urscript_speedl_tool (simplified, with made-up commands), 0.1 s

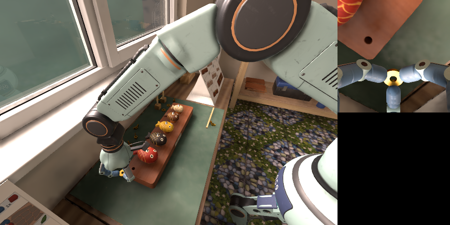R -161 494 281, -1 100 -1, -24 -1 -97, 19, tips 0 -18 132, 15 8 132, -15 9 132. Base. Camera 592, -1 63 78, 100 1 0

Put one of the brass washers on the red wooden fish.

speedl(in_tool([0.102, -0.199, -0.105, -0.04, -0.01, 0.13]), a=5)
rq_move(248)
set_thumb([0.000, 0.000, 0.000])
set_index([0.000, 0.000, 0.000])
set_middle([0.000, 0.000, 0.000])
set_base([0.000, 0.000, 0.00])
